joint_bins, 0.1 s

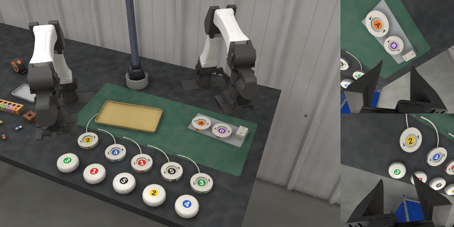R joints 0 22 77 79 88 1, 397 -297 126, 5 3 -100, 2 100 3, 75. L joints 1 21 77 79 91 3, 396 296 128, 6 2 -100, -5 100 2, 72. Camera 1273 -105 944, -73 15 -67, 20 98 0

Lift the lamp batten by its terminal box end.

132 128 128 124 128 129 255 127 125 132 124 127 122 220
